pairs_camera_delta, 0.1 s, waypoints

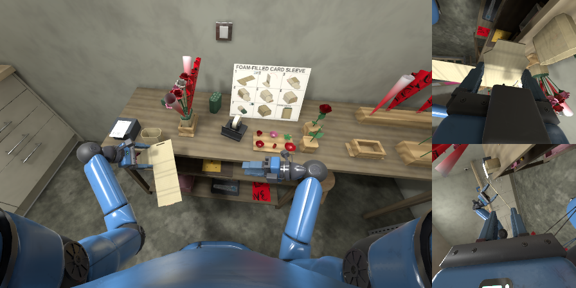R 118 94 654, -90 2 44, 35 67 66, 30. L -311 57 776, 56 11 82, -24 -93 29, 84. Base. Head 0 54. Camera 781, 0 -58 -81

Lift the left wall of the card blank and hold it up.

R: position x=+0 y=+11 z=+16 | L: position x=+0 y=+11 z=+16 grip=-6 | base forward=+0 left=+0 turn_left=+0.0 | head pan=-0.1 tilt=+0.0
